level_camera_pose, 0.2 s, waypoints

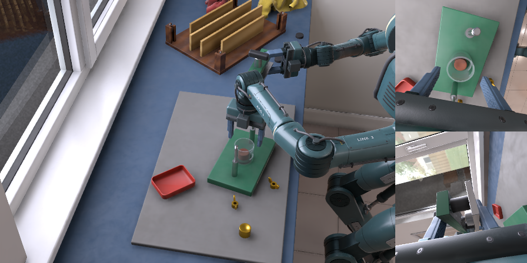R 212 1089 1460, -97 0 -23, 0 100 0, 52. L 150 1176 1212, 1 100 1, 92 0 -40, 80. Base. Camera 1305, 1 69 72, 100 -1 0
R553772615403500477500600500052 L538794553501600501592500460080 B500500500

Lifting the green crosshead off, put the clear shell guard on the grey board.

R553771615403497477498600497012 L538794553501600501592500461080
